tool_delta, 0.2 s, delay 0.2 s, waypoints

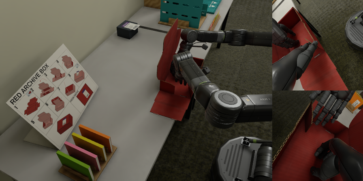R 232 846 1009, 8 99 12, -55 14 -82, 30, tips 15 24 125, 21 70 125, 4 70 125, -12 70 122, -27 72 110. L 200 794 789, -15 93 -34, -37 -37 -85, 30, tips 55 -104 74, 27 -145 96, 4 -153 102, -17 -145 98, -40 -123 85. Base. Camera 1647, -2 69 72, 100 3 0

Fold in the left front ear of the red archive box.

R500500508502500500506t500500500i500512502m500500501r500500500l500500500 L500531507500500500499t500500500i501501501m500499500r500500500l500500500 B500500500
